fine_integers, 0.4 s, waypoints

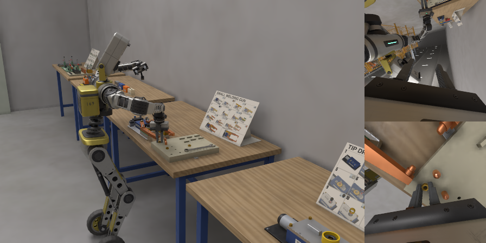R 301 -300 897, 0 0 -100, 87 -49 0, 16. L 354 216 1244, -20 -98 -6, 88 -21 43, 56. Base. Camera -375 -2223 1664, 38 88 -30, 92 -39 0
30095,-29994,89691,27095,15825,31,1608,35411,21610,124368,15511,7765,-10034,5594,0,0,0

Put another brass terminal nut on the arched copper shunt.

30088,-29885,92128,27026,15943,28,8,35387,21639,124365,15509,7766,-10035,5594,0,0,-4
